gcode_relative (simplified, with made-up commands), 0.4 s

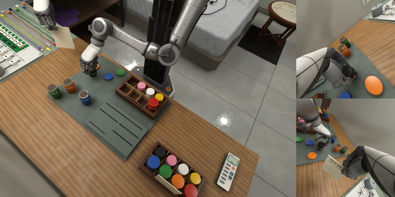R 524 -308 222, 0 0 -100, 77 64 1, 0, tips 18 46 133, 25 60 134, 7 58 132, -11 43 71. L 527 -78 84, 0 0 -100, -100 1 0, 36, tips 14 -23 134, 26 -75 135, 7 -75 135, -11 -44 65. Base. Camera 858 465 770, -47 -24 -85, -59 80 10

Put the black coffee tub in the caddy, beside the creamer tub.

T1 G91 G1 X-0.2 Y0.3 Z0.2
T2 G91 G1 X-33.0 Y75.8 Z18.9 A-0.2 B0.2 C-1.8 S20.3
T2 M100 (thumb) 2.0 -10.0 -4.9
T2 M100 (index) -0.7 4.2 -2.0
T2 M100 (middle) 0.5 4.4 -2.7
T2 M100 (ring) 0.0 -1.3 -3.0
